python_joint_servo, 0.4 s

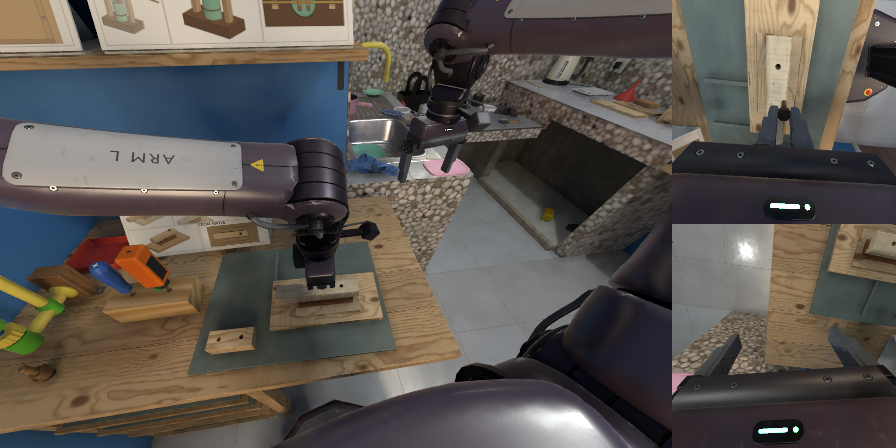R joints -23 141 24 90 -80 46 116, 484 -379 303, 0 0 -100, 0 100 0, 110. L joints 121 -1 -103 103 -70 23 -90, 375 -87 172, 8 -1 -100, -97 25 -8, 14. Torso joints 674. Base. Camera 132 -31 587, 66 -24 -71, -34 -94 0
right.servo_j([-0.407, 2.465, 0.422, 1.568, -1.391, 0.797, 2.026])
right.gripper.move(0.110)
left.servo_j([2.111, -0.012, -1.790, 1.794, -1.230, 0.394, -1.564])
left.gripper.move(0.014)
torso.move(0.674)
base.move(0.000, 0.000, 0.000)

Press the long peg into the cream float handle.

right.servo_j([-0.409, 2.467, 0.424, 1.568, -1.391, 0.798, 2.029])
left.servo_j([2.081, -0.154, -1.801, 1.657, -1.207, 0.372, -1.551])
left.gripper.move(0.000)
